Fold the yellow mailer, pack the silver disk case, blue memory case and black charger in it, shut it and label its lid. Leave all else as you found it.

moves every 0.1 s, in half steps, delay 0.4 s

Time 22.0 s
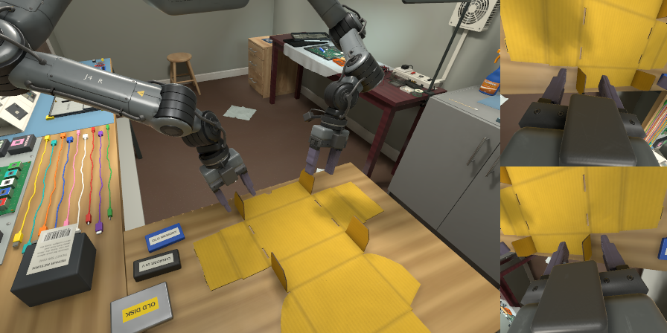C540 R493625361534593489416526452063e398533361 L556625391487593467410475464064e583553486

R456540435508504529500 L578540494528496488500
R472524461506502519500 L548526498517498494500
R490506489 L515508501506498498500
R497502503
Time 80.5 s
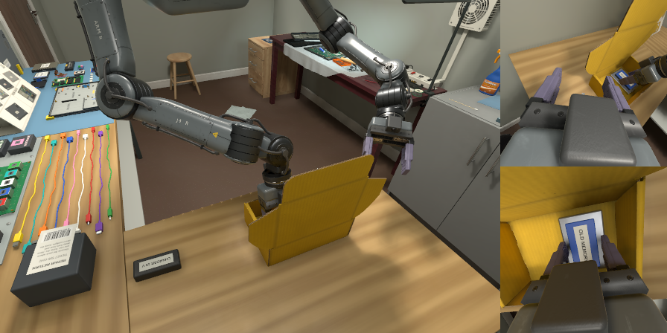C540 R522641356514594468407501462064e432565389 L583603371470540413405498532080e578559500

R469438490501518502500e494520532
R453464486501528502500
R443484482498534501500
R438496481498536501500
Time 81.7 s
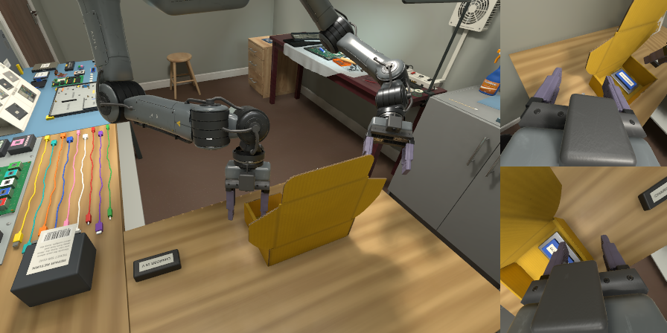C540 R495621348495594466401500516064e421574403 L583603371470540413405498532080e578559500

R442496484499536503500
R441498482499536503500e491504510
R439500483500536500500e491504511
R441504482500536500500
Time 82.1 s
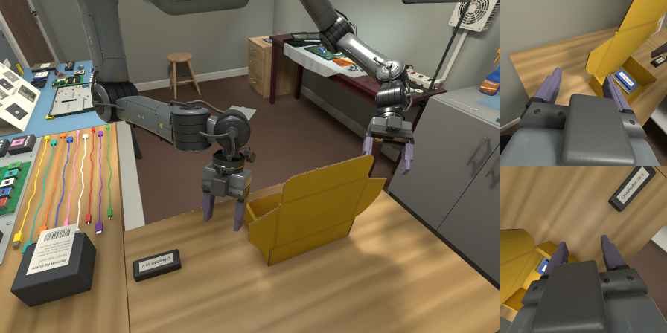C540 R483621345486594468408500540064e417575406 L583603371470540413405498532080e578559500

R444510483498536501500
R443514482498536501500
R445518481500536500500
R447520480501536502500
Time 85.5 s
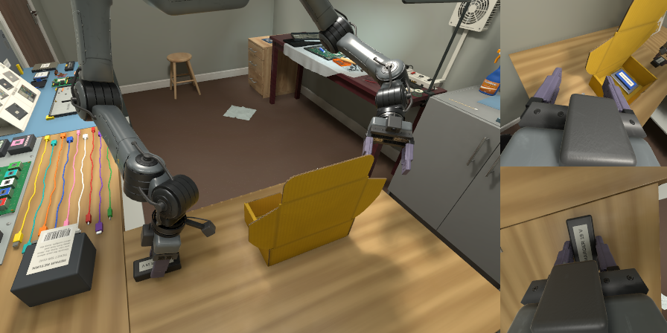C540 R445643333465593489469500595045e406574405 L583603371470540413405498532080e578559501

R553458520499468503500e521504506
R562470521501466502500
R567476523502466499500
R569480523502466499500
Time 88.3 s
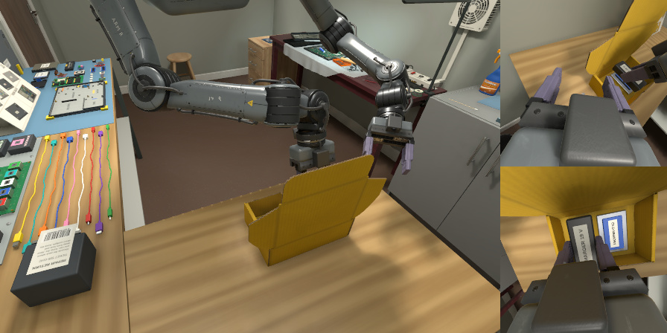C540 R541618364514593466408500462045e449561393 L583603371470540413405499532080e578559501

R497596497500500500500
R499584496e516488497
R499560498e517492500
R500536500500500500512
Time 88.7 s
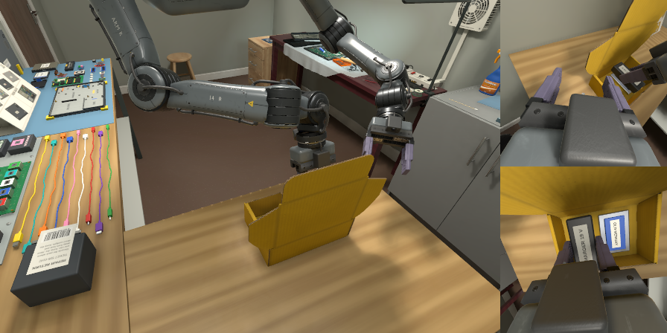C540 R542625364514593466408500462045e449560391 L583603371470540413405499532080e578559501

R500518500
hold
hold
hold
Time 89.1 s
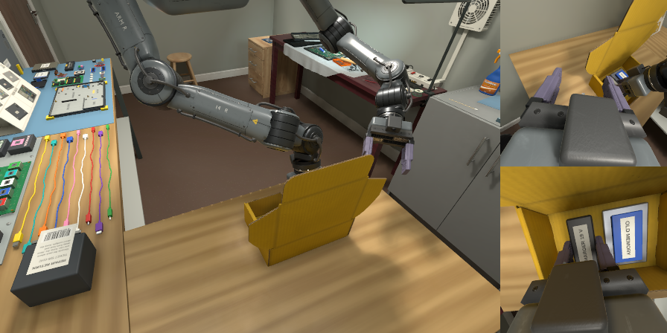C540 R541640364514593466408500462045e451558391 L583603371470540413405499532080e578559500

hold
R498494501
R501454502
R499414503502500499500
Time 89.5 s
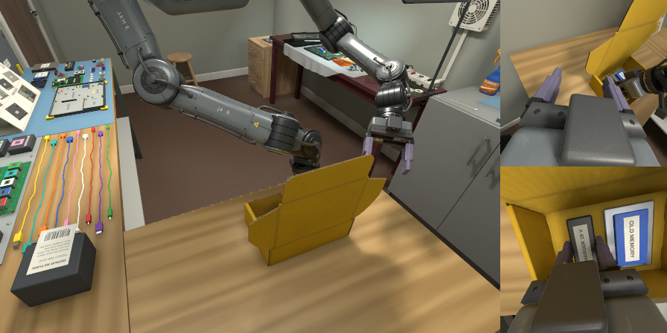C540 R541642364514593466408500462053e452558391 L583603371470540413405498532080e578559501

R490404501504498499500
R475420502506492498504
R456446507511482496500e455526511
R439472508516474492507
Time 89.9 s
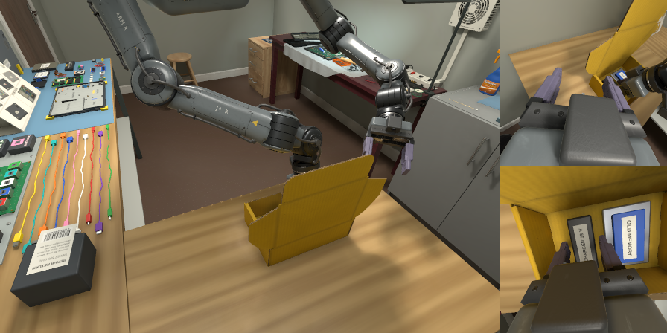C540 R541638364514593466408500462057e451559391 L583603371470540413405498532080e578559501

R425484509517472488500
R419486511516472484504
R420482502510472480500
R427478489503474478500
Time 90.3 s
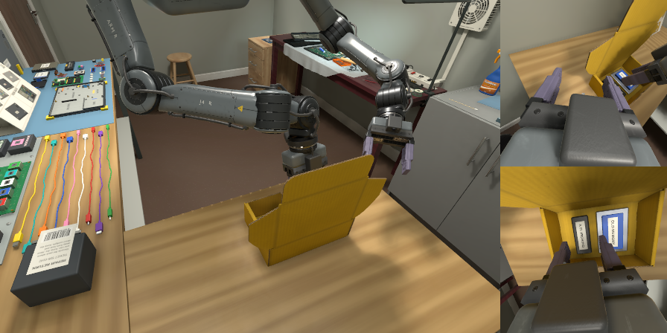C540 R536621365519594472411505455057e443563392 L583603371470540413405498532080e578559500

R440476468492480475500
R460474450485484474505
R470472445480488473500
R476472443476490474500
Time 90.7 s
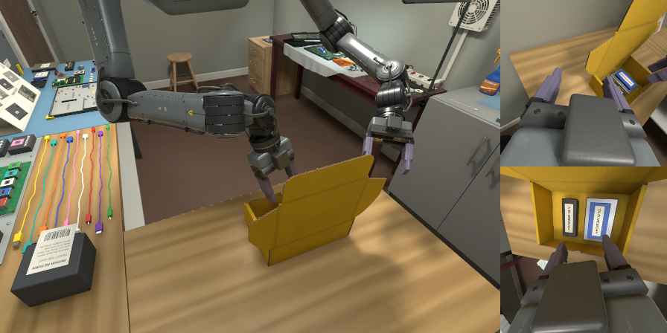C540 R517616366538592489426522436068e418570395 L583603371470540413405499532080e578559500

R477474446473492476500
R479476452471492476504
R479476457469494479500
R481476456469496479500 L497498499
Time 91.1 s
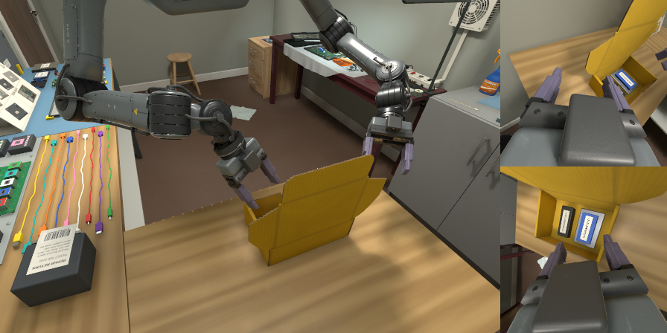C540 R509610357554583484438527427073e402568395 L583603371470540413405498532080e578559501

R482478460469494479500 L481492488
R483480462468494481503 L462484475502498499500
R480478460466496482500 L452480470
R481478464469496483500 L455482473500498500500
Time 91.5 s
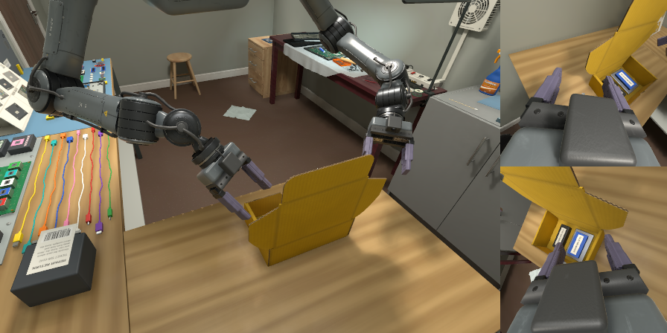C540 R504604345570565470447518417077e384565399 L583603371470540413405498532080e578559500

R491488480482496489500 L473488484500498500500
R497496492
R502500499
L500500500
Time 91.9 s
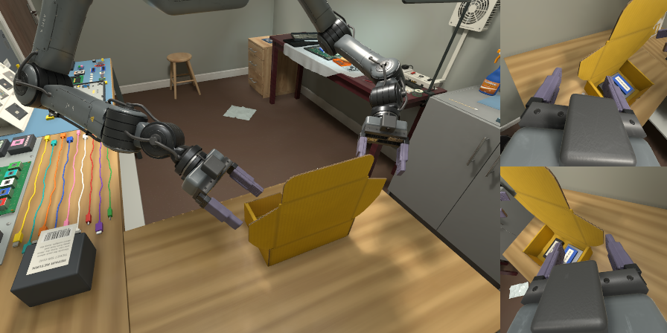C540 R499599336580545460453504412080e378563403 L574600366471541413405499531080e575561498

hold
hold
R524512490 L494508483
R547526477500502500500 L488516466
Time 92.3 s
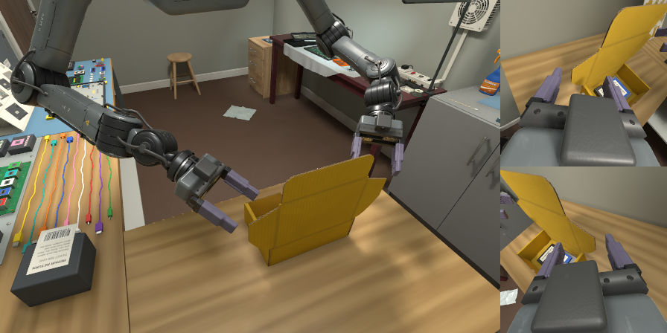C540 R499598334582540459454501411080e377563403 L572599365472541413405499530080e574562498

R555526470 L490516457
R549526477501502502500 L488518460
R529516486 L485518463
R508504497501502502491 L486516467501498497491
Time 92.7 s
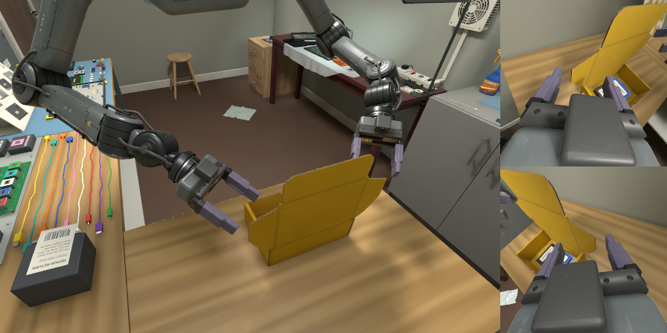C540 R501599333581541459454501411080e380564402 L571600364472541413405498530080e574562496

R499498509501514504500 L486510484503488497500
R500496517504526507500 L487500505508476497500
R500498525507532508500 L488498519510468499500
R500494523505534509500 L484494516510466499491e469524534
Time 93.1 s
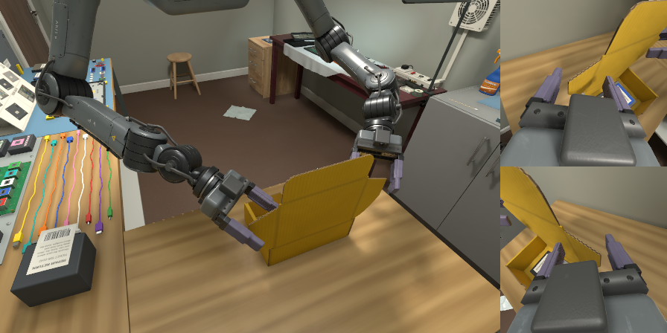C540 R511605328580541457453501412080e391568399 L568604353472541413405499530080e570563485

R502494525504534507491 L477494514510466499500e466522524
R511494526506534506500 L472494512509466501491e458524514
R511498526508534506491 L474496509509464501500
R510498522508536506500 L480498509511464501491
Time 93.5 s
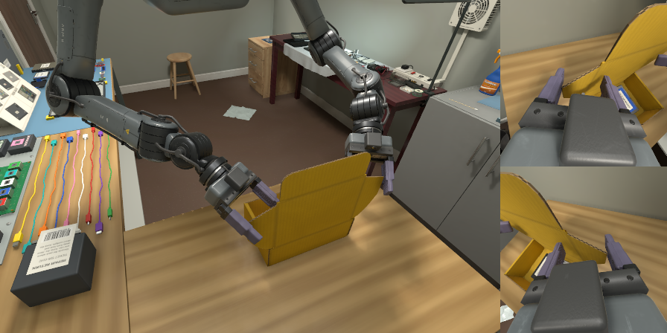C540 R510604331570546446439501421072e393571405 L566604354487546412401499515072e566567490

R508502518508536506491e571508503 L479502507510464503500
R510504516510536505500 L483504506510464503491
R505504509511536507491 L488504502511466502500
R504504507511532507500 L494504500514468504491
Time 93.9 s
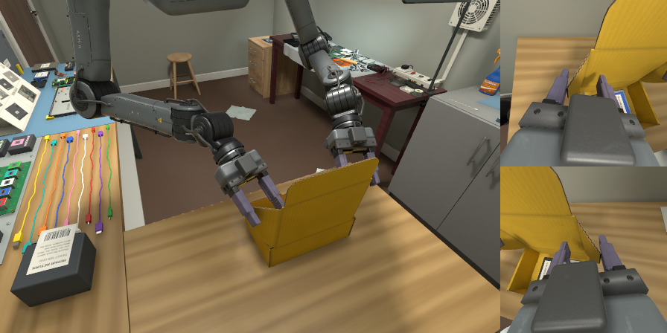C540 R511603336551553432420501440055e402576413 L562603357511553416401500487055e557572494

R503500503508520504491 L496502501510480503500
R500500500 L497500499503494501491
R497500499501502502491
L497500499500500500491
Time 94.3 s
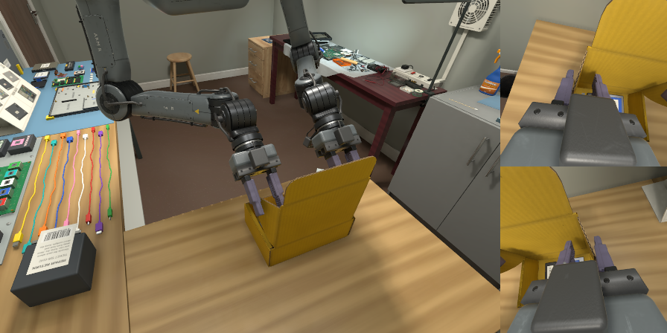C540 R512604340526561426406501467038e423577413 L559604359533561428409500458031e549575486

R502498499500500500491
R502500499 L500500500500500500495
R502500499500500500495 L500500500
L500500500500500500497
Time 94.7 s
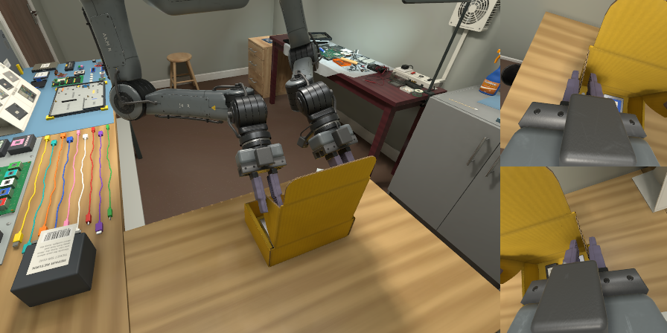C540 R512605340521564426404500473020e426577413 L559605359536563432412500453020e549574485

R499500498500500500497
hold
L497500499500500500497
hold
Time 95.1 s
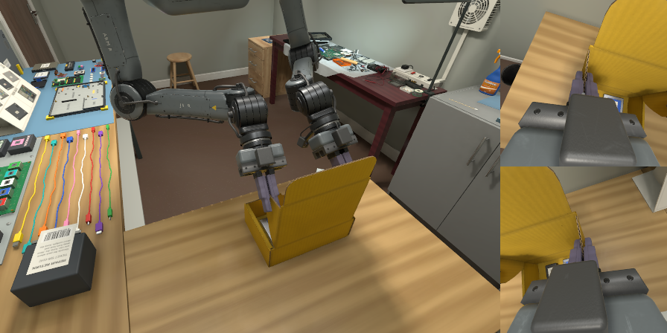C540 R512604340521564426404500473007e426576413 L559605359536563432412500453007e549575485

hold
hold
R492508520496500495500 L491508518496500499500
R485520537491498492500 L485518537491500499500
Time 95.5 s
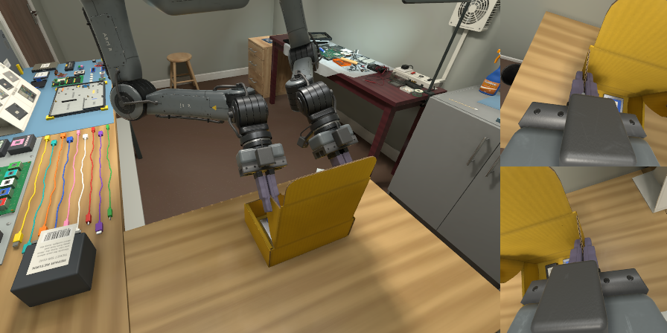C540 R512604340521564426404500472007e426576413 L559605359536564432412500453007e549575485

R480530547491498492500 L480530547489500499500e506504549
R481536544493500492500 L481536544489500499500
R486540539495500491500 L485540537492500501500
R486546532496498493500 L486544532492502501500
R488550527494496494497 L489548529492502501500
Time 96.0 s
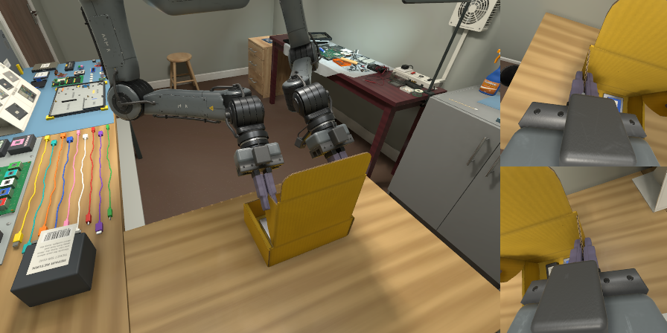C540 R510606344524559423404502471007e420578417 L557606363537559428412498453007e549575492

R493546522494496494511e475500508 L491544522492502501500
R496528512497498497500 L496528512494502500500
R501512502
R502504499500500500500
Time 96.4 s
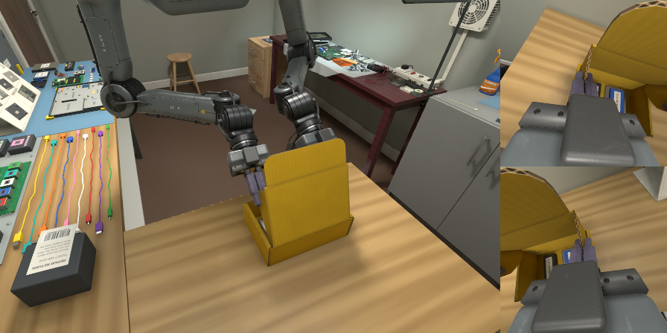C540 R507614353528553420405506470007e413579423 L553615371536552423411494454007e548576501

hold
hold
R498496505
R484478533
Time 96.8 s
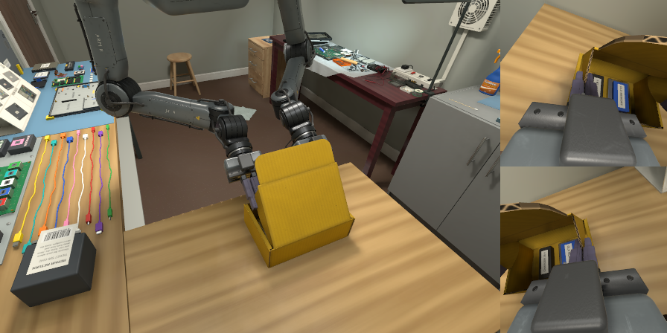C540 R506619355530550419405508469006e411579423 L552619374536549421411492455006e548576503

R470462559500498500504
R467464545496486501500
R472474516494472500500
R473478501492464501500e400468448
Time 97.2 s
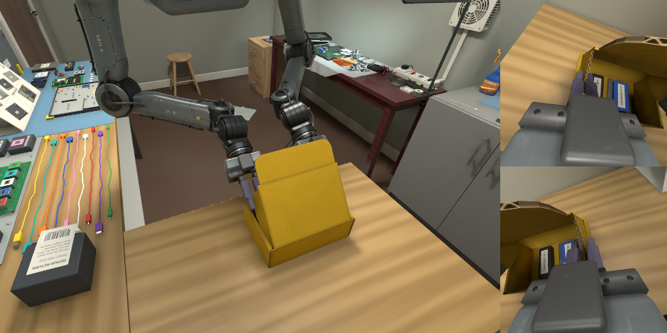C540 R506619355530550419405508469018e411579424 L552619374535549421411492455006e548576503

R476480504492464501500e404460442
R477480506491464499500
R477480506489464499504
R479480505487466500500
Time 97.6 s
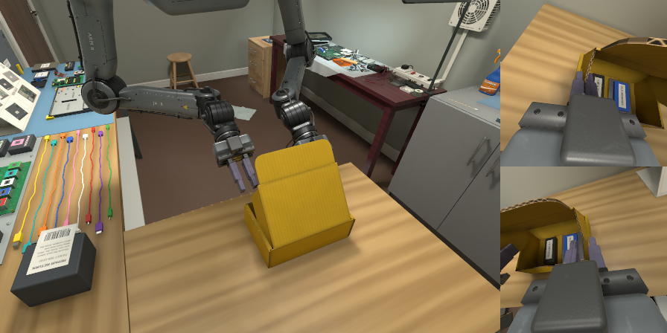C540 R500612364539549422409507459022e398577425 L553619374536550421411493455006e548576503

R485480505485466499500
R489480504483466500500
R491480505483468500500
R495480504484468501500
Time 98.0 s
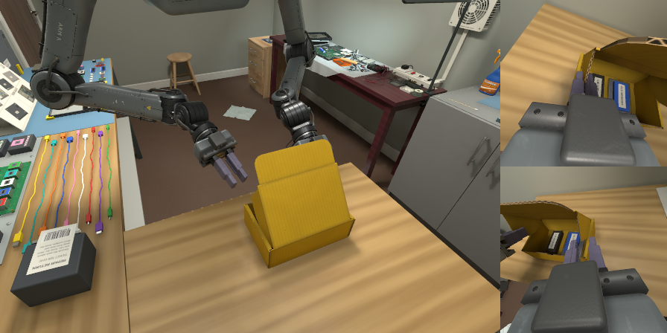C540 R494607366561543434426501433022e374564410 L552619374535550421411492455006e548576503

R499480503482470502504
R503480501480470503500
R508482504480470503500
R509480501480470503500
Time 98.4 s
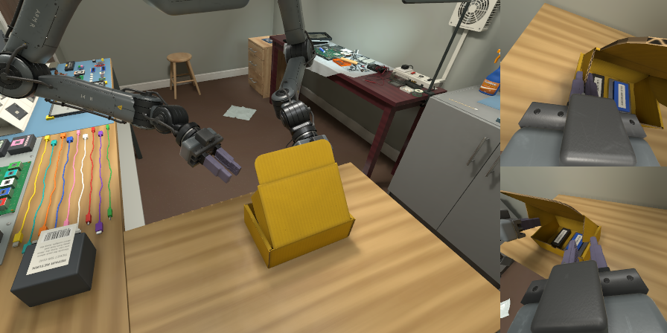C540 R491602367577535446446492417026e365554401 L552619374535550421411492455006e548576503

R511480501480470503500
R513482500478472503500
R513484502479472505500
R513486502477472506500
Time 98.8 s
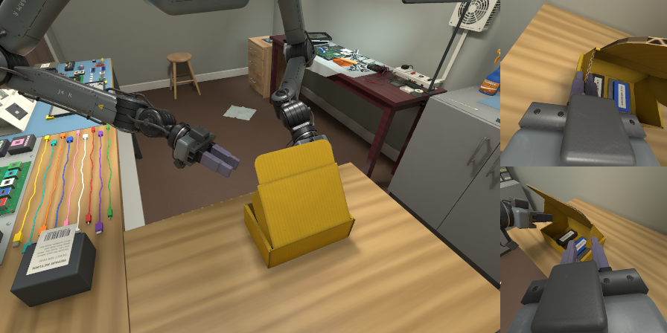C540 R492598367586530459464479409030e362548396 L552619374535550421411492455006e548576503

R515484501477472506504
R515484501479472507500
R515484499477472508500
R513486502477472506500
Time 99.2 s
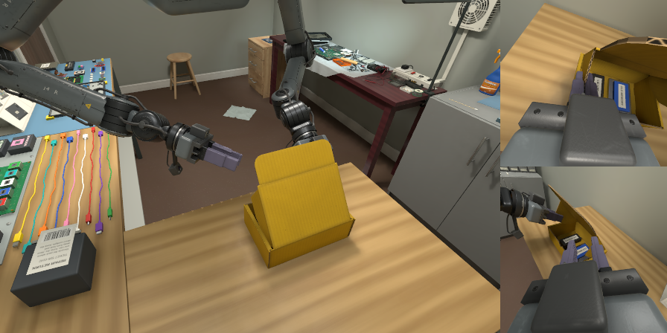C540 R495594368593527476488461409030e362542389 L552619374535550421411492455006e548576503

R513486502479472505505
R513484502477472508500
R513486500479474507500
R506492500487484505500
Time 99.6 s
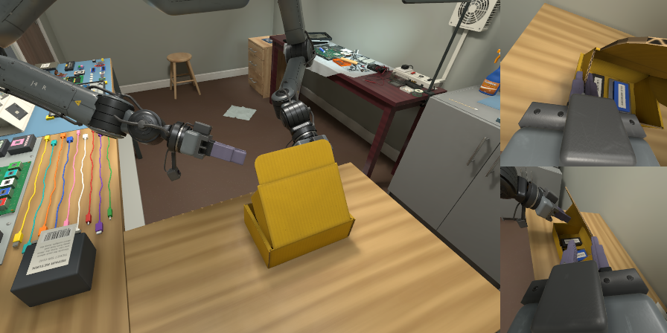C540 R498591368595529489507447416030e363539385 L552619374535550421411492455006e548576503

hold
R501500502
hold
hold
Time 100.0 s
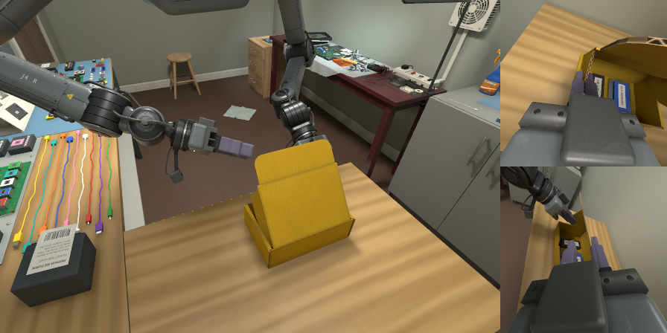C540 R501587368594534505527434431035e367536379 L552619374535550421411492455006e548576503

hold
R539508495502500499500e532522489
R574516494504500501491e566544482
R580520498e567544486
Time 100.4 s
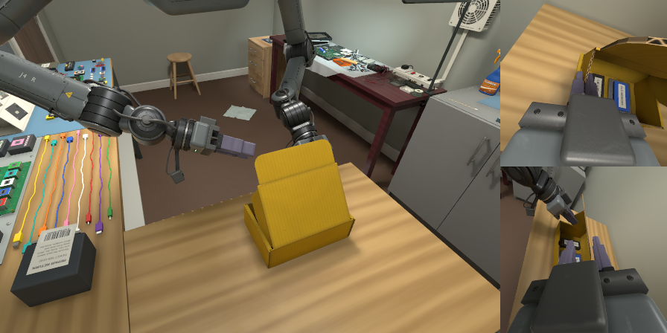C540 R502587368594534506528433431035e367536379 L552619374535550421411493455006e548576503

R559520501
R530512500
R507504502
hold
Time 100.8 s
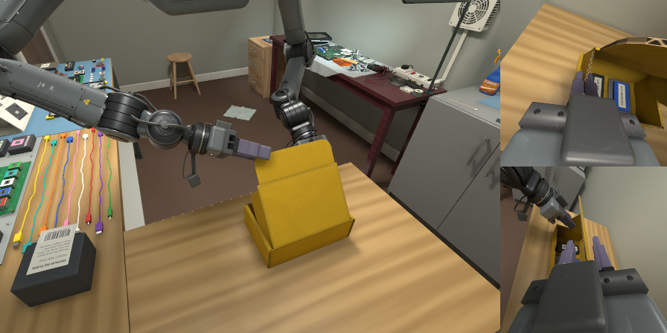C540 R512590367594534506528434430035e374541377 L552619374536550421411493455006e548576503

R500500500500500500491
hold
R500500500500500500493
hold
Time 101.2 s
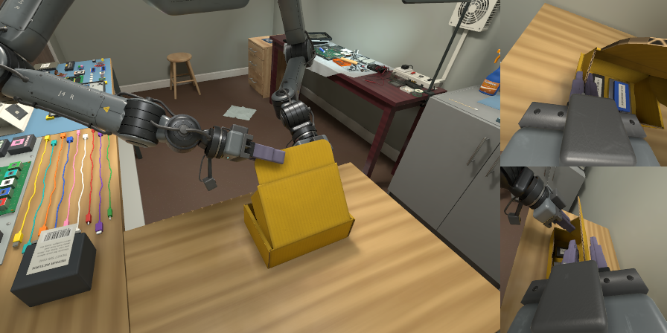C540 R518592368594534506528435430026e381545376 L552619374536550421411492455006e548576503

R498500501500500500496
hold
hold
hold
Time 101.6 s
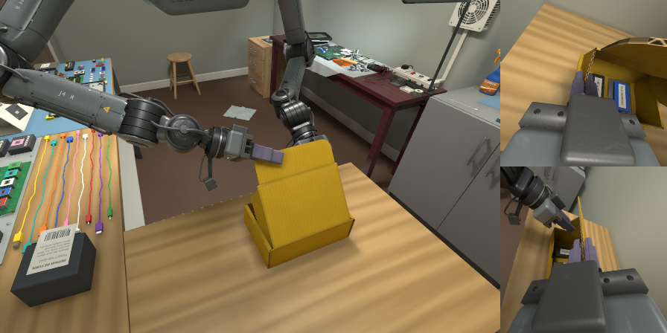C540 R518592368594534506528435430009e381545376 L552619374536550421411492455006e548576503

R500500500500500500497 L500502500500500500512
hold
hold
hold
hold
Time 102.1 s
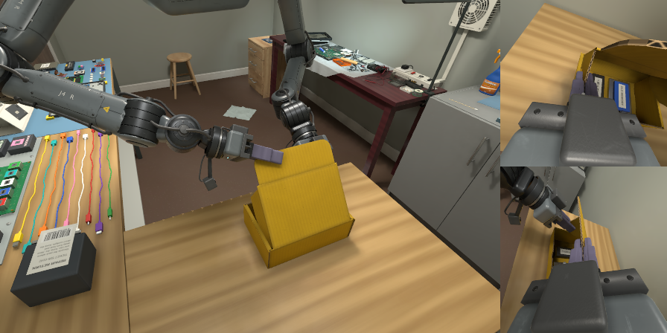C540 R518592368594534506529435430006e381545376 L552619374535550421411492455006e548576503

hold
L494486519
L482466553
R498502501492500496500 L488466563500508500500
R499504503478500491500 L512478540500522500500
